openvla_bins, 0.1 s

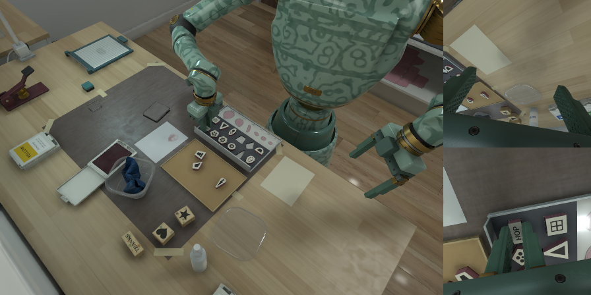R -52 -71 969, -2 62 79, 66 -58 48, 14. L 333 60 686, -43 56 71, 5 80 -60, 100. Base. Camera 753, 2 -60 -80

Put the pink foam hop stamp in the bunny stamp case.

128 128 128 128 128 128 67 128 128 128 128 128 128 232 128 128 128
